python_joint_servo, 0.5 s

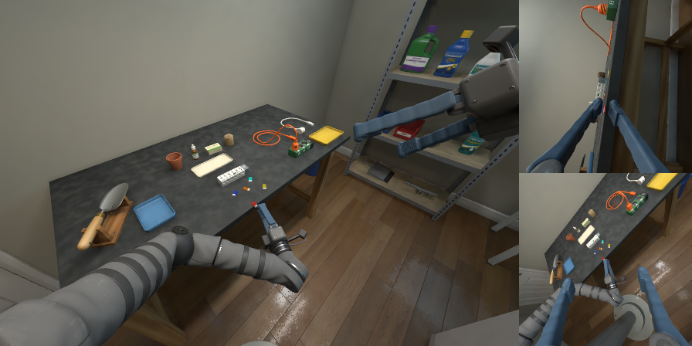R joints 83 67 -35 130 -108 106 24, 420 -213 1255, 47 49 -73, 27 -87 -41, 124. L joints 52 4 -107 87 39 -157 87, 554 23 862, 92 39 -1, -1 0 -100, 13. Camera 104 5 1435, 76 5 -65, 6 -100 0
right.servo_j([1.451, 1.167, -0.617, 2.261, -1.888, 1.853, 0.423])
right.gripper.move(0.124)
left.servo_j([0.910, 0.071, -1.861, 1.510, 0.673, -2.739, 1.526])
left.gripper.move(0.013)

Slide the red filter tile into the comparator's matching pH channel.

left.servo_j([0.923, 0.095, -1.862, 1.518, 0.635, -2.685, 1.489])
